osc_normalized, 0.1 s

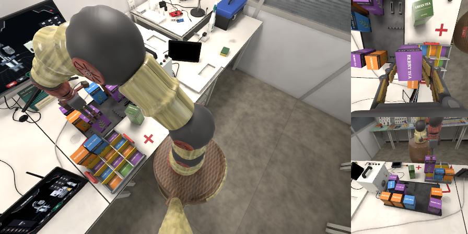R 552 85 314, 2 0 -100, -100 2 -2, 63. Base. Camera 8 140 955, 23 -38 -89, -85 -53 0

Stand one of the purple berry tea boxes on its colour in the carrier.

[-0.015, 0.014, -0.144, 0.003, 0.002, -0.023, 0.09, 0.000, 0.000, 0.000]
